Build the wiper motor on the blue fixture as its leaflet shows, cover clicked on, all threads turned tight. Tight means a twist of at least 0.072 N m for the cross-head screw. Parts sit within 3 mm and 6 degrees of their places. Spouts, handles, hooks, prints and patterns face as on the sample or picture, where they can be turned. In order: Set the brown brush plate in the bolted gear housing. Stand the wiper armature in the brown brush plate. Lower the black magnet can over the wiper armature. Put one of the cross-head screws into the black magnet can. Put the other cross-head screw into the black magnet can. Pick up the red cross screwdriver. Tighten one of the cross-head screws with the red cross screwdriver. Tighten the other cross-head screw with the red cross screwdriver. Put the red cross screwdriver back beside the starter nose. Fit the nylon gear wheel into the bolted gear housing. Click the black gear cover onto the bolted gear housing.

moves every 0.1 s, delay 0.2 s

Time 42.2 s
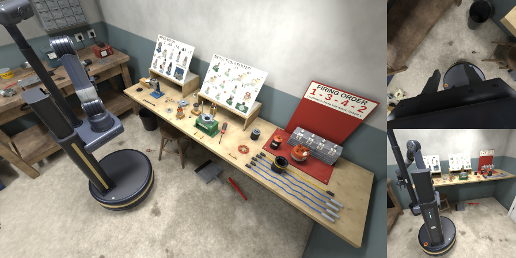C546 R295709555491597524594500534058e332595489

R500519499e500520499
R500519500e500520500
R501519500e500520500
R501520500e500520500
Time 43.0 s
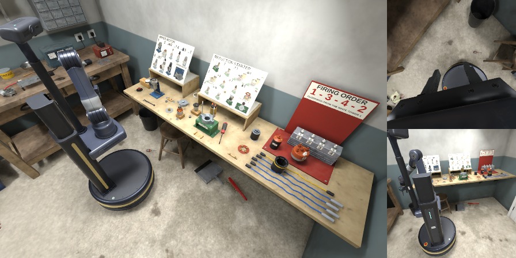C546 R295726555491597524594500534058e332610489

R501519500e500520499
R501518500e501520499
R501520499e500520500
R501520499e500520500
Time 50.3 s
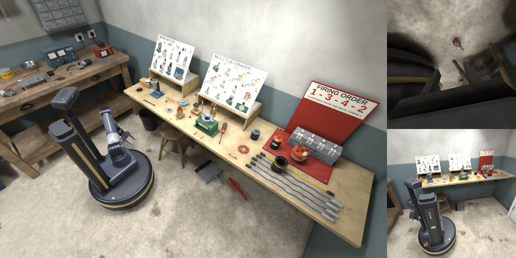C546 R332893572568572486533486593058e304774559

R525545511491487488500
R525546508493489489500
R526545505495491491500
R523538502497494495500
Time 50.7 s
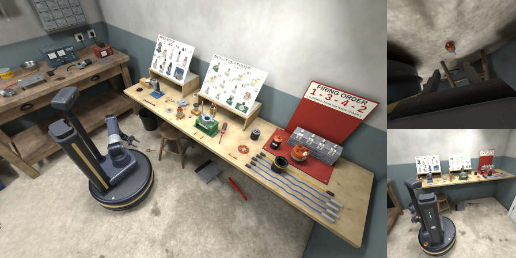C546 R343913578583555491513497599058e305803563

R519531500498497498500
R514522500
R509513500
R504505500
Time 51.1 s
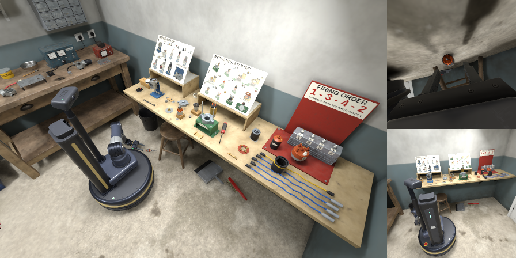C546 R353929578587549494505502600058e311820562

hold
hold
hold
hold
hold
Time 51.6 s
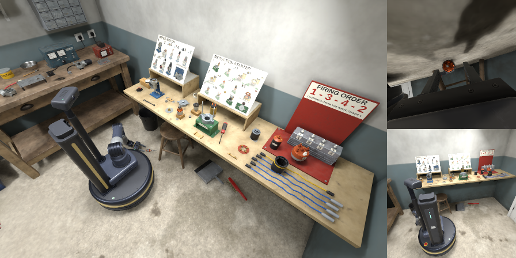C546 R354931578587549495505501600058e311821562

hold
R502500499
R504501498
R509503495501499500500
R515504493501499500493
R517506494
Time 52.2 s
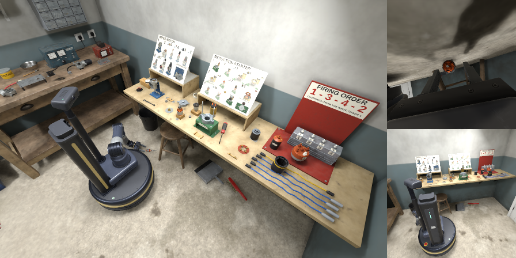C546 R356932577587549496505501600058e313821562

R517507496500500500491
R513506498
R509504500
R504502500
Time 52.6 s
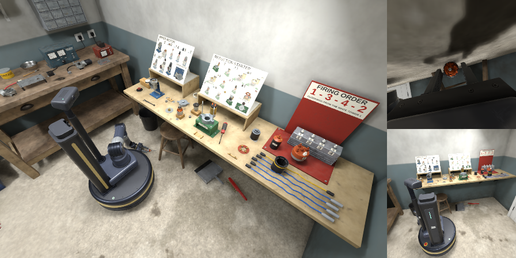C546 R363935576587549496504501600048e317823563

hold
R500500500
R500500500500500500460
R500499500500500500460
R500499500500500500460
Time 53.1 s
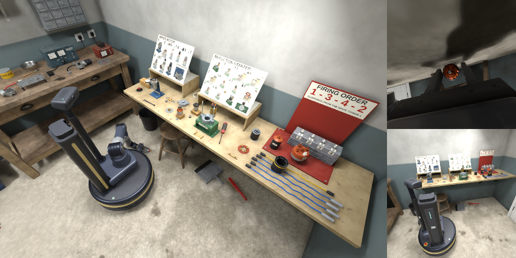C546 R365936576587549496504501600048e319824563

R500499500500500500463
hold
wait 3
R500494500
R500488500
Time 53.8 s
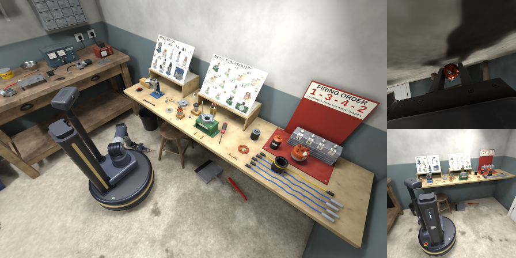C546 R365936576587549496504501600034e319824563

R500481501
R499475501501501500500
R497466502502502501500
R494459503503503503500
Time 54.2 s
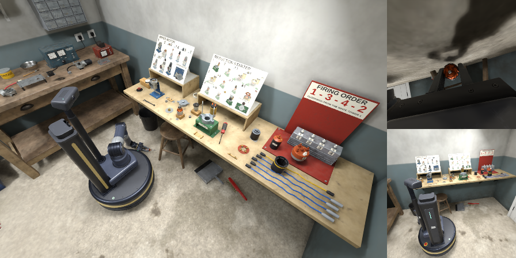C546 R364930576587549496504501600034e318816565

R489453504504506505500
R485451503506508506500
R483450501507509507500
R483450499508509508500
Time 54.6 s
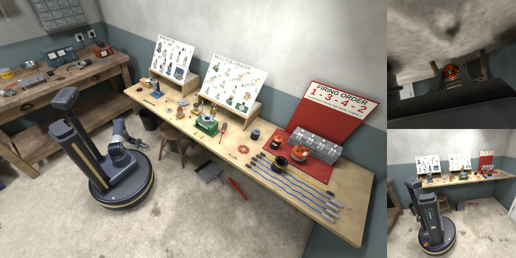C546 R362914577584554494509497600034e317800567

R483449497509509508500
R483450495509510509500
R484452493509510509500
R484451493510511510500
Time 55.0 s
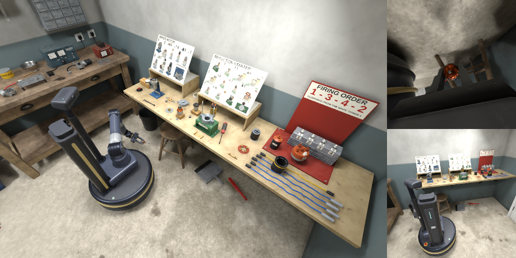C546 R353890576575566491525485596034e317766560

R483451494511511511500
R483452496511512512500
R484453498512512513500
R484451500514512513500
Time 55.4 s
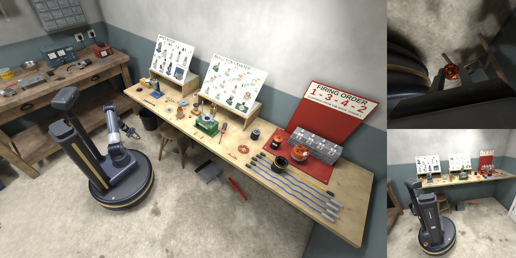C546 R346869573561579491543476587034e320742547

R483451500514512514500
R483452501513512514500
R483451501514512514500
R483451499514512515500
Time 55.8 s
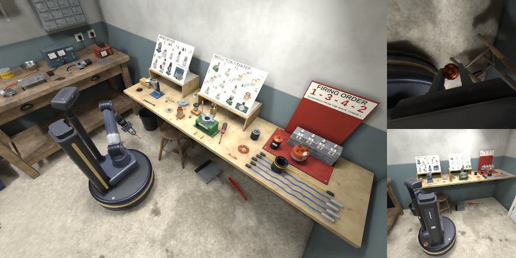C546 R339851572545589498561471574034e325726532

R484451498514512515500
R483449498514512515500
R483449499514511515500
R483448499515511516500
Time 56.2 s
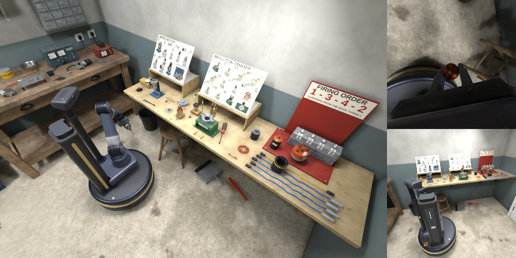C546 R331827572521597513582475552034e333711502

R484449499515511516500
R485450500515511516500
R487456500512510515500
R490463499510508512500
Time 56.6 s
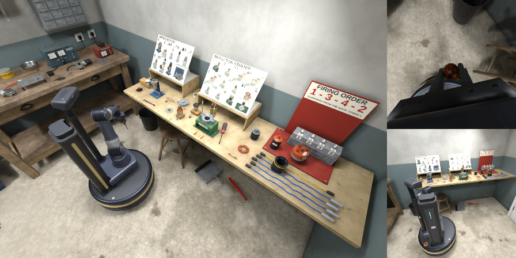C546 R324807571504595531593485534034e337708483

R493474499508505508500
R496485500505503505500
R498493500502501503500
hold
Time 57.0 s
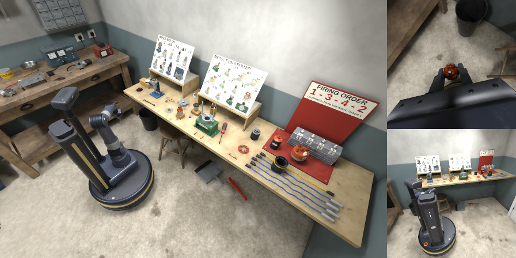C546 R319791571491588546598499521034e340708467

hold
hold
R501498500
R501496500e500497500
R500493500e500493500
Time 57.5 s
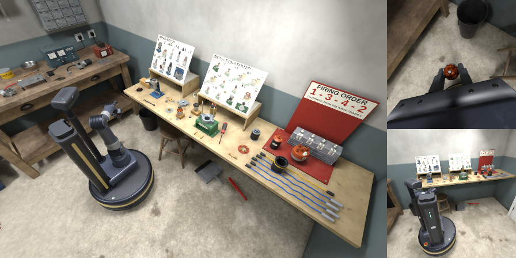C546 R318790571490588547598500520034e340708467

R500490499e500490500
R500487499e500487500
R501483500e500484500
R501481500e500481500
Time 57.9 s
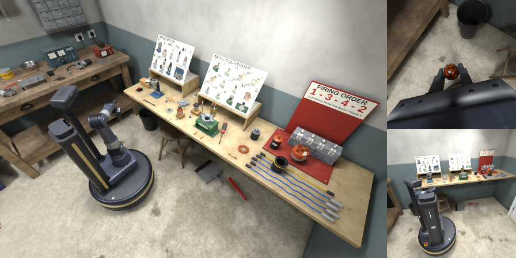C546 R318786571490588547598500520034e340704467

R500478499e500479499
R500475499e500479499
R500472500e500479498
R501475500e500480499
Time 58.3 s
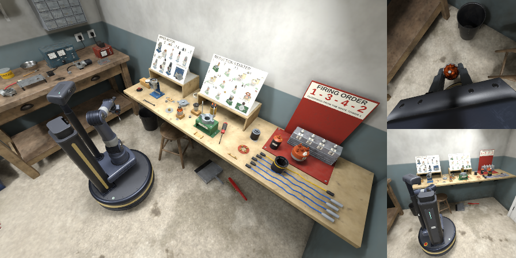C546 R318776571490588547598500520034e340695466

R501478500e500480500
R500480500e500480500
R500479500e500480500
R500479499e500480500
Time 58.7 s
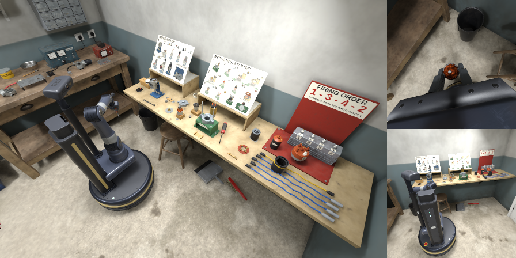C546 R318766571490588547598500520034e340686466

R501478499e500479499
R501478500e500479500
R500479500e500479500
R500479500e500480500
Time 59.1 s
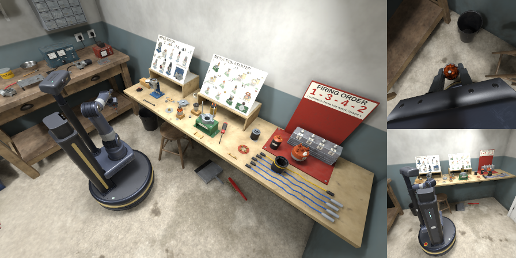C546 R318757571490588547598500520034e340677466

R501479499e500480500
R501479499e500479500
R500478500e500479500
R500478500e500479500
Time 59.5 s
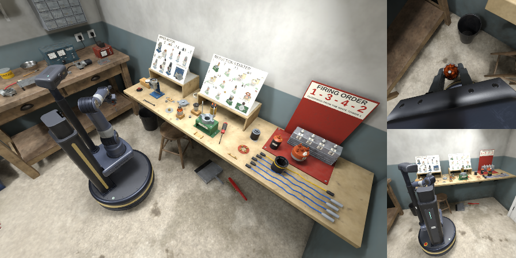C546 R318748571490588547598500520034e340668466

R501480499e500479500
R501479499e500479500
R500476500e500479499
R500477500e500480500
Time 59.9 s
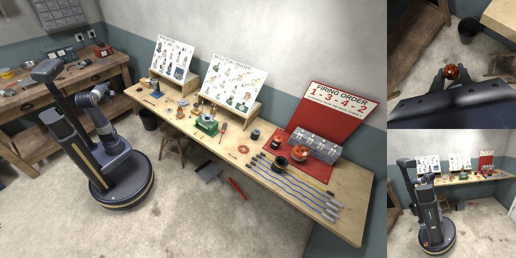C546 R318739571490588547598500520034e340658466

R500480500e500480500
R501481499e500480500
R501478499e500479499
R501478500e500479500
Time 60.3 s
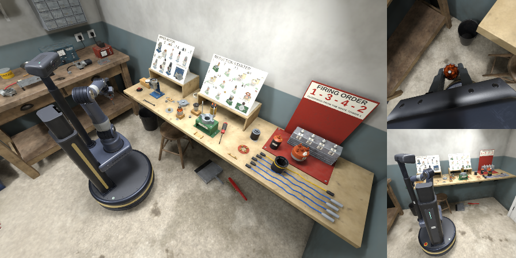C546 R318730571490588547598500520034e340649466

R500478500e500479500
R500478499e500480500
R500478499e500480499
R501479500e500480500
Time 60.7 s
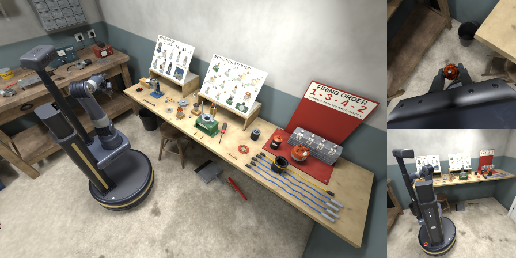C546 R318720571490588547598500520034e340640466

R501481500e500480501
R501479499e500480500
R500479499e500480500
R500479500e500480500
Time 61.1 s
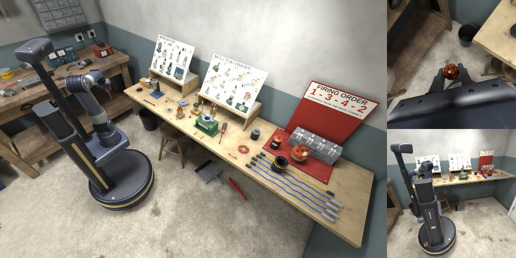C546 R318711571490588547598500520034e340631466

R501479500e500480500
R501478499e500480499
R501479499e500480500
R500478500e500479500
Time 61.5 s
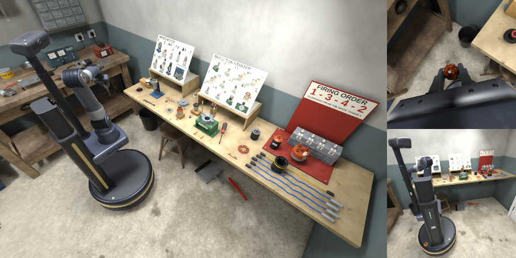C546 R318702571490588547598500520034e340622466

R500480500e500480501
R501482499e500480501
R501485499e500479502
R501487499e500484502
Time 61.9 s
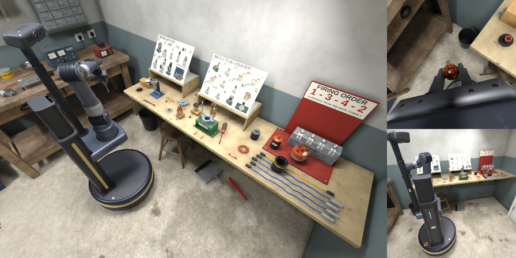C546 R318695571490588547598500520034e340615466

R500491499e500491501
R500494499e500496500
hold
R501498500
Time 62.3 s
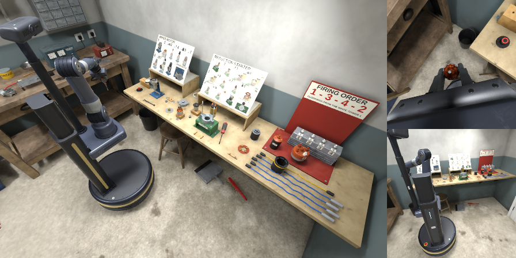C546 R318690571490588547598500520034e340608467

hold
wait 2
R501496499
R501491499e500493499
R500484499e500484500
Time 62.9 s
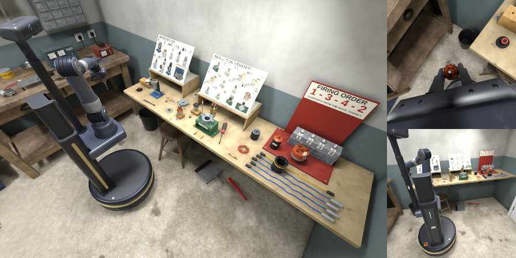C546 R318690571490588547598500520034e340608467

R500478499e500479500
R501474499e500479498
R501473500e500479498
R501475500e500480499
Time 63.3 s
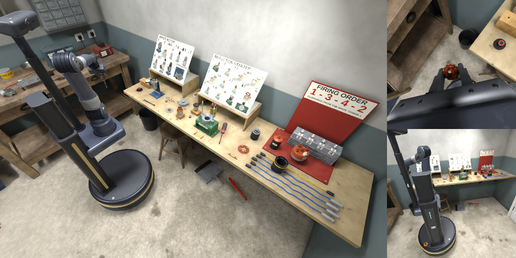C546 R318681571490588547598500520034e340600466

R500479500e500480500
R500479499e500480500
R501480499e500480500
R501479500e500480500
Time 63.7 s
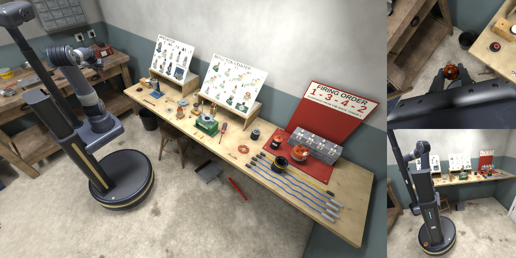C546 R318671571490588547598500520034e340591466

R501480500e500480500
R501479499e500480500
R501480499e500480500
R500484499e500480502
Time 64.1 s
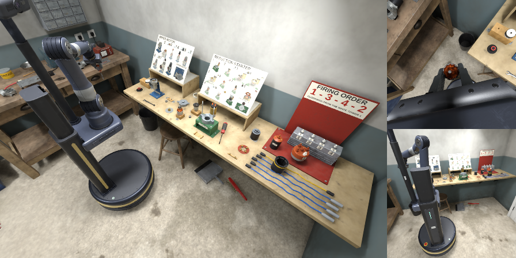C546 R318662571490588547598500520034e340582466

R500492500e499486503
hold
R501499499
hold
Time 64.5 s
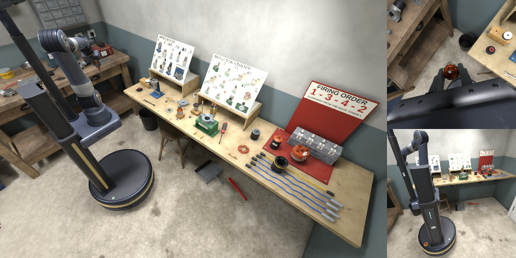C546 R318659572490588547598500520034e340576467

hold
hold
B501497500
B503490500
B505480500
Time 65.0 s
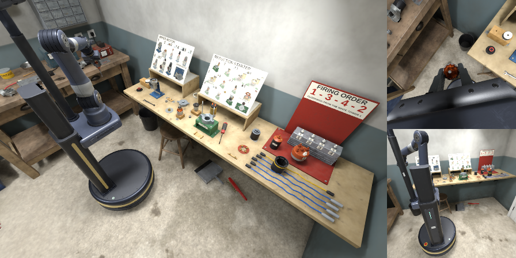C546 R318658571490588547598500520034e340576467

B508470500
B511461501
B513454501
B514448501
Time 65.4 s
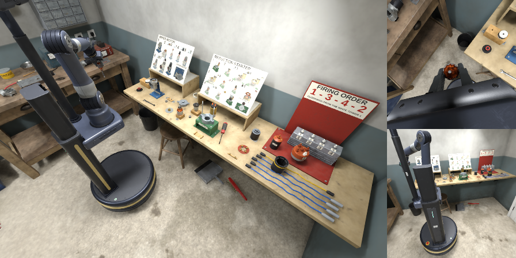C546 R328658567490588547598500520034e352576461

B516441501
B517439501
B518435501
B517436500
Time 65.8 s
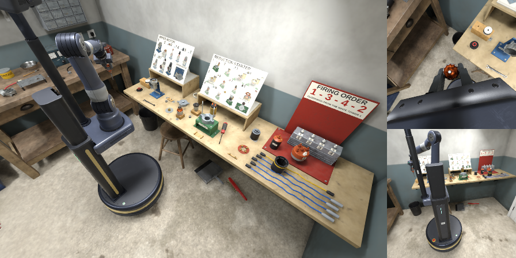C546 R350658556490588547598500521034e376576450

B517438500
B517439501
B516443501
B514449501
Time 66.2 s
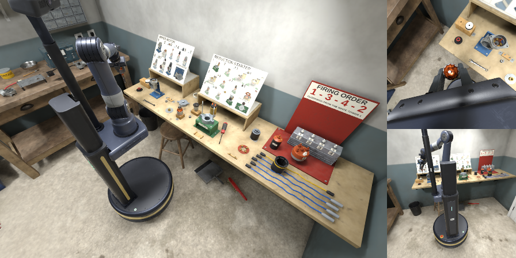C546 R376658544490588547598500521034e402576438

B512455501
B510464501
B508473500
B505483500
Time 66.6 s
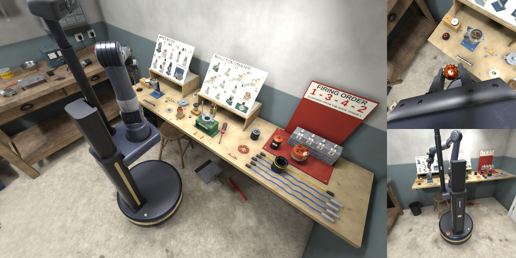C546 R397658535490588547598500521034e421576430

B502492500
R499499500
hold
hold
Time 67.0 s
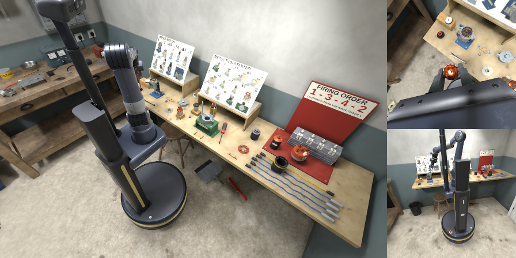C546 R403658532489588547598500521034e426576428

hold
R503497504500501500500
R504495510500502500500
R507491521500503500500
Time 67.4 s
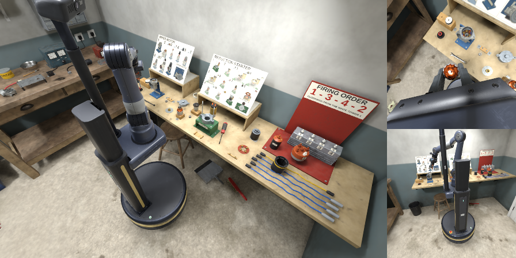C546 R403658532490588547598500521034e425576428

R511488531500505500500
R515487540501506500500
R517487547501507500500
R518492550501507500500
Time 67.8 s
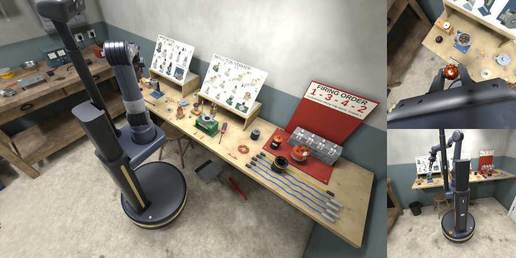C546 R406654543493588547599500515034e423576439

R519500551501507500500
R518511546501507500500
R515520539501506500500
R510525526501504500500
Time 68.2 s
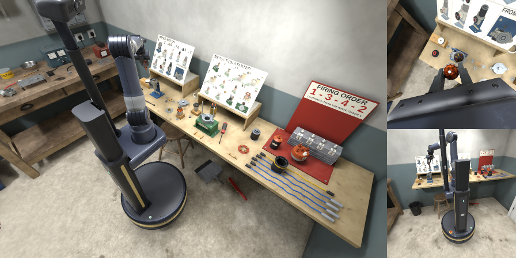C546 R414653566497588548600500505034e422578459

R506526514
R503519504
R501512499
hold
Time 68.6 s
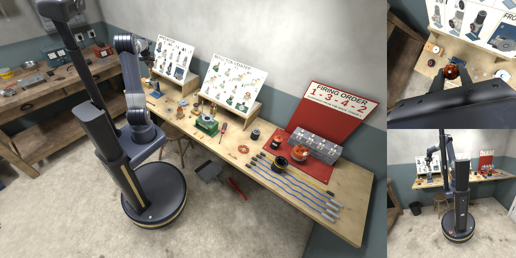C546 R417664576500587549600500500034e422581470

R500501498
hold
hold
hold
hold
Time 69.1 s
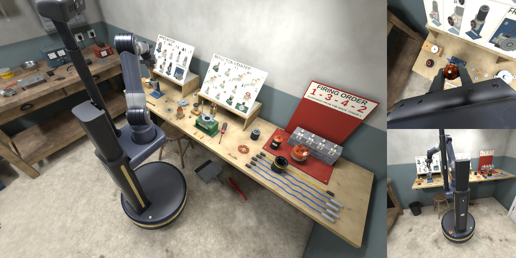C546 R417666576500587549600500500034e422581470

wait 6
R500501498
R501506498
R501510498
R501512498
R501513497
R501511498500501500500
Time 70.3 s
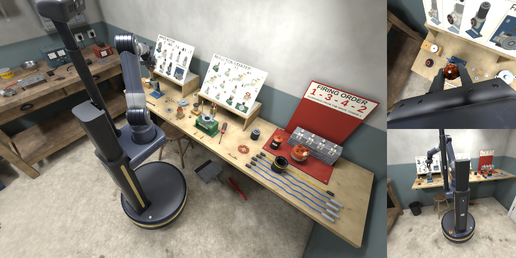C546 R417670576500587549600500500034e422582472

R501509499
R500506499
R501504498
R501501498
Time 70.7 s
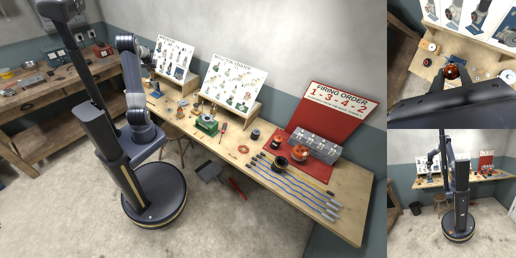C546 R418675576501587549600500499034e422583474

hold
hold
R500500499
R500503499
